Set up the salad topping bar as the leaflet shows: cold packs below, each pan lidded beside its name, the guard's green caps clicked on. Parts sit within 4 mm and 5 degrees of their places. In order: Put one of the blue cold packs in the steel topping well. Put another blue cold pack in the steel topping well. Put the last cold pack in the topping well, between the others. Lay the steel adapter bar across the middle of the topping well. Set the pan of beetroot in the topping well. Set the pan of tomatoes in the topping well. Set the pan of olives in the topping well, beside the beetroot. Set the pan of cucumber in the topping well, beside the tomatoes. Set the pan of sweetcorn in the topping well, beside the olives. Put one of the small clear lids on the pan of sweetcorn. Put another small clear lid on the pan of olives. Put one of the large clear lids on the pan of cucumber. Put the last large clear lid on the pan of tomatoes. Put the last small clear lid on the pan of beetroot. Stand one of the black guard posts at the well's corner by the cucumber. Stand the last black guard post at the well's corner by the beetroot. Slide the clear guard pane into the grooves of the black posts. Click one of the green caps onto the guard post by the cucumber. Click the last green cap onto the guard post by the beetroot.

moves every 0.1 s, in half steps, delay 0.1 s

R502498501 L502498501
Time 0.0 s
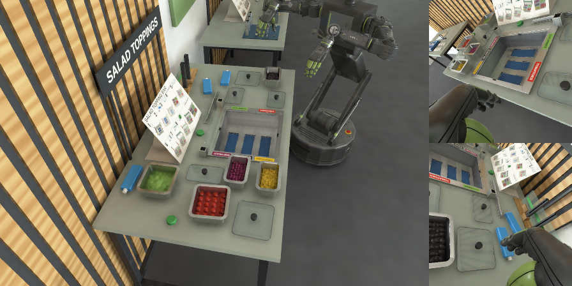C543 R574726744500600500426500433096t515488623i521606624m504606625r487607622l472604602e587714827 L624736644500600500575500567096t515512623i521394624m504394625r487393622l472396602e714706635

R502492501 L502492501
R504478501e499482497 L503478499e500482500
R504462499e499468497 L504462499e500468500
R503456499e500458500 L504456501e500458500
R503464499e501462503 L504466501e500462500
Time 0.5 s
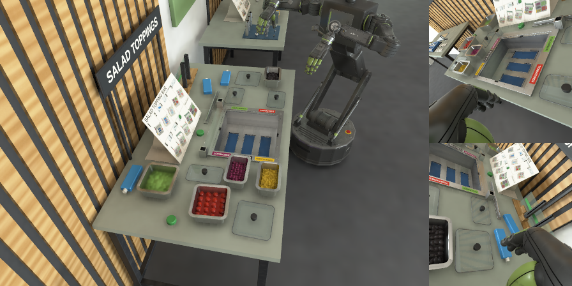C543 R574720744500600500426500433096t515488623i521606624m504606625r487607622l472604602e587711827 L624730644500600500575500567096t515512623i521394624m504394625r487393622l472396602e714702635

R504480501e501476503 L503480499e500476500
R504492501 Le500494500
hold
hold
hold
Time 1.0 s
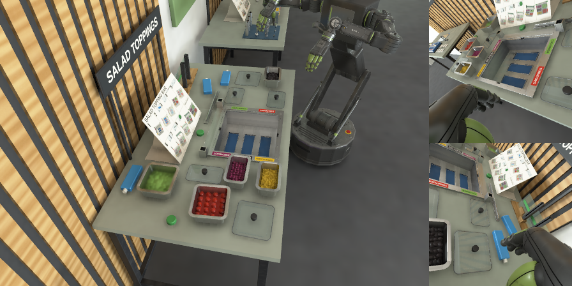C543 R574717744500600500426500433096t515488623i521606624m504606625r487607622l472604602e587705827 L624727644500600500575500567096t515512623i521394624m504394625r487393622l472396602e714697635

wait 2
R506500496499500497500
R511504491494500494500
R518506485489502488500
R526508479487502483500
R532510473484502478500e502502507
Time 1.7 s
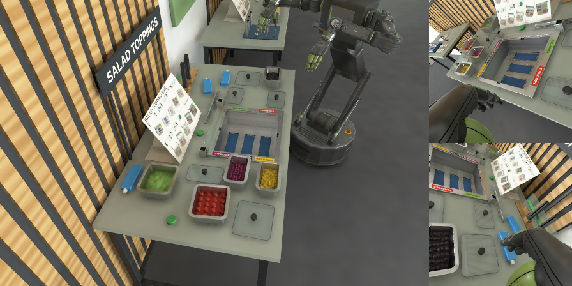C543 R577718741507600495425502434096t515488623i521606624m504606625r487607622l472604602e587706827 L624727644500600500575500567096t515512623i521394624m504394625r487393622l472396602e714697635

R538512468480504472500e504496506
R546510465478508465500e503504509
R553510463474510458500e504508506
R556508460472512451500e506506508
R558500458473516442500e505506510
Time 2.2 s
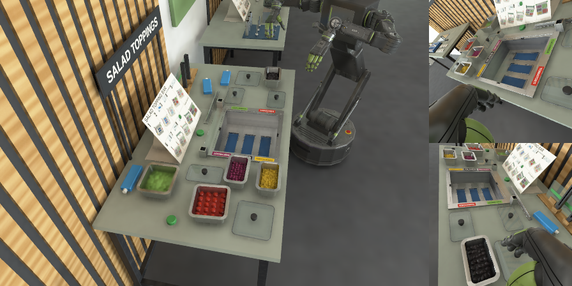C543 R589722731537589474424514437096t515488623i521606624m504606625r487607622l472604602e588707829 L624727644500600500575500567096t515512623i521394624m504394625r487393622l472396602e714697635

R560492459474520434500e505506510
R560486461474524426500e508502515
R553478463475528418500e509506518
R544470464476532410500e509506516
R530464468478536402500e510506514
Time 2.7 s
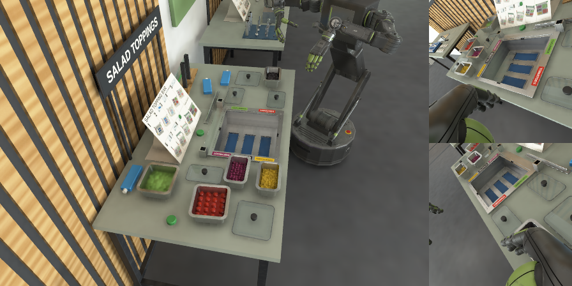C543 R606717719574539445433551446096t515488623i521606624m504606625r487607622l472604602e590708832 L624727644500600500575500567096t515512623i521394624m504394625r487393622l472396602e714697635

R510460470482540397500e509502516
R490462473484544389500e510504514
R467468478487546382500e509502516
R443476487488548378500
R419486496490552374500
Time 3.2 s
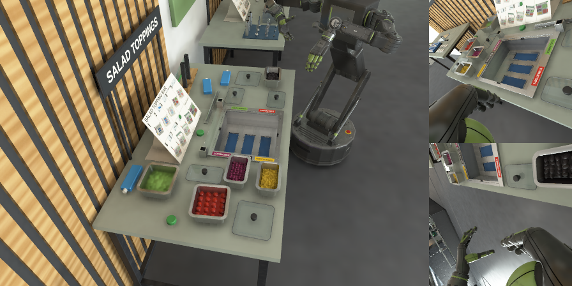C543 R604705711551468420482587454096t515488623i521606624m504606625r487607622l472604602e593709837 L624727644500600500575500567096t515512623i521394624m504394625r487393622l472396602e714697635

R399502504488556372500
R383516516484560370500
R377526526481560373500
R381532534478558383500
R391532535476554395500
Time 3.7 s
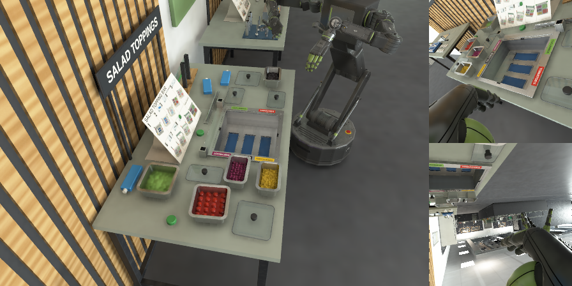C543 R568708714441461429551550430096t515488623i521606624m504606625r487607622l472604602e595708840 L624727644500600500575500567096t515512623i521394624m504394625r487393622l472396602e714697635

R406528536477550406500
R419524534476546414500
R435522531476542420500
R449518525479540425500
R463518523479536430500
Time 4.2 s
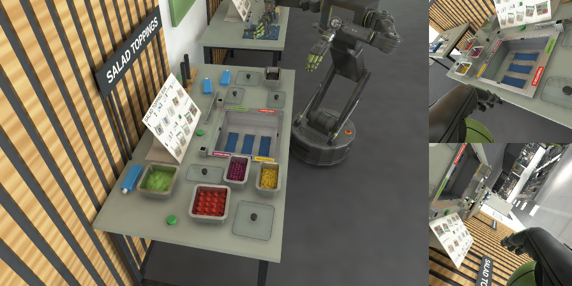C543 R543719725407519468531494405096t515488623i521606624m504606625r487607622l472604602e593708838 L624727644500600500575500567096t515512623i521394624m504394625r487393622l472396602e714697635

R475518519481532432500e489490484
R486518516482530435500e489486484
R497516514485528438500
R507516511486526441500
R515512507487522443500
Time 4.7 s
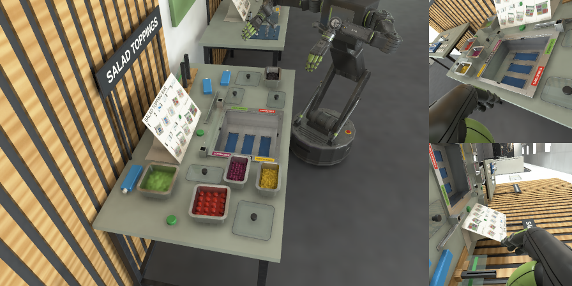C543 R538726730429569487490471405096t515488623i521606624m504606625r487607622l472604602e591706834 L624727644500600500575500567096t515512623i521394624m504394625r487393622l472396602e714697635

R521508505488520447500
R524504504491518451500e492488487
R527502501494514456500e492486487
R528498499494512460500e493490489
R530498499495510465500e494494487
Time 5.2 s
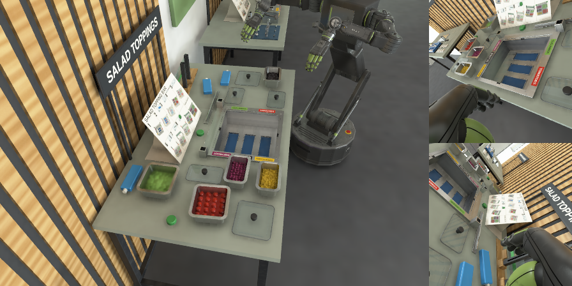C543 R545730731465593489461475411096t515488623i521606624m504606625r487607622l472604602e589704831 L624727644500600500575500567096t515512623i521394624m504394625r487393622l472396602e714697635

R527494501496508469500e495496490
R523494499498508474500e494494492
R522494499499506478500
R517492499499504485500
R513492500497502489500
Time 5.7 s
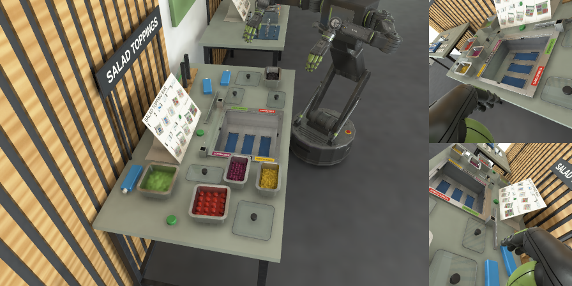C543 R551729731489599489450485415096t515488623i521606624m504606625r487607622l472604602e588703830 L624727644500600500574500567096t515512623i521394624m504394625r487393622l472396602e714697635

hold
R504498499
hold
R504498499
hold
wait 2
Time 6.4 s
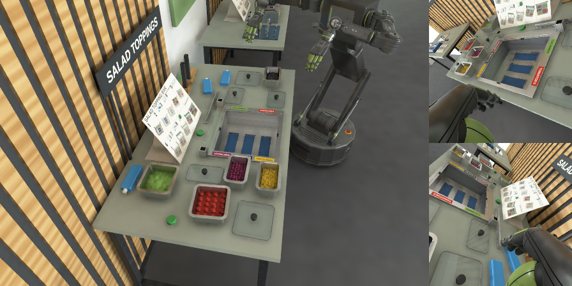C543 R553729731493599488449486415096t515488623i521606624m504606625r487607622l472604602e588702829 L624727644500600500575500567096t515512623i521394624m504394625r487393622l472396602e714697635

R504496501
R506494502
hold
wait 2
R489512488t500511501i500489501m500488500r500488500l500491505 L522492499500502500500
R477528475 L544488496
